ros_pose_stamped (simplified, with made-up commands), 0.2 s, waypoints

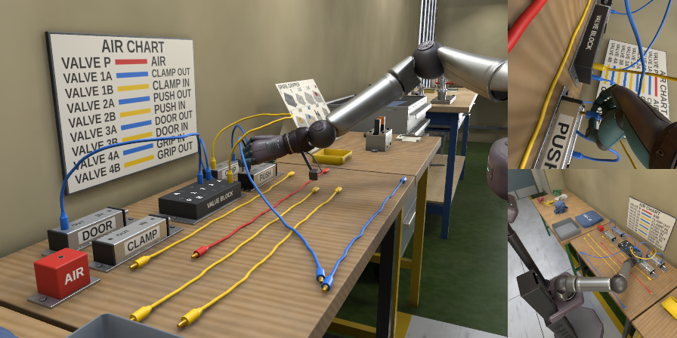R 773 -15 69, 82 -34 -45, 43 90 10, 2, tips 15 34 106, 19 58 109, 6 45 62, -10 43 56, -22 42 51. Base. Camera 167 1091 366, 45 -86 -24, -89 -46 -2
pose: {position: {x: 0.7727, y: -0.0150, z: 0.0687}, orientation: {x: 0.213, y: 0.825, z: -0.072, w: 0.518}}
gripper: {position: 0.0024}
thumb: {thumb_x: 0.0154, thumb_y: 0.0340, thumb_z: 0.1061}
index: {index_x: 0.0188, index_y: 0.0577, index_z: 0.1092}
middle: {middle_x: 0.0062, middle_y: 0.0452, middle_z: 0.0623}
ring: {ring_x: -0.0102, ring_y: 0.0432, ring_z: 0.0558}
little: {little_x: -0.0220, little_y: 0.0422, little_z: 0.0507}
base: {forward: 0.0000, left: 0.0000, turn_left: 0.000}

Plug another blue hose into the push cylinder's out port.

pose: {position: {x: 0.7724, y: -0.0151, z: 0.0634}, orientation: {x: 0.213, y: 0.826, z: -0.072, w: 0.517}}
gripper: {position: 0.0000}
thumb: {thumb_x: 0.0184, thumb_y: 0.0433, thumb_z: 0.1021}
index: {index_x: 0.0204, index_y: 0.0474, index_z: 0.1035}
middle: {middle_x: 0.0062, middle_y: 0.0448, middle_z: 0.0627}
ring: {ring_x: -0.0102, ring_y: 0.0433, ring_z: 0.0557}
little: {little_x: -0.0217, little_y: 0.0423, little_z: 0.0509}
base: {forward: 0.0002, left: 0.0001, turn_left: 0.000}
